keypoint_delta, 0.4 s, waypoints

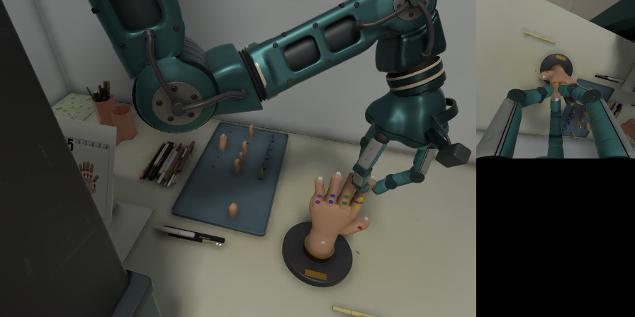R 212 326 314, -13 99 -9, -89 -8 45, 10, tips 0 -13 151, 12 7 151, -12 7 152. Base. Camera 553, 2 67 74, 100 -3 0

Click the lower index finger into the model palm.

R500510500505501498497500502t500519489i474485481m527485480 B500500500
